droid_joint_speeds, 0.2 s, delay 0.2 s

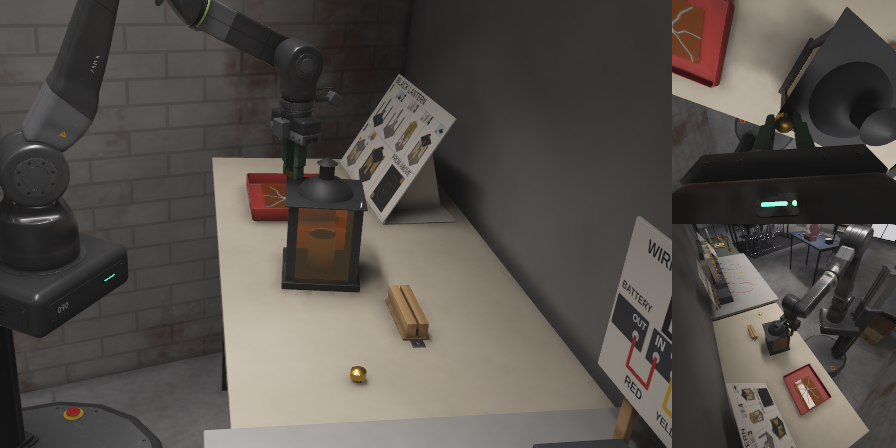R joints -49 32 84 0 64 168, 428 330 196, 0 0 -100, 88 -48 0, 25. Torso joints 429. Base. Camera 1028 -965 738, -33 85 -42, 92 39 8

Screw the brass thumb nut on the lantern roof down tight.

[0.00, 0.00, 0.00, 0.00, 0.00, 0.00, 0.62, 0.000, 0.000, 0.000, 0.00]
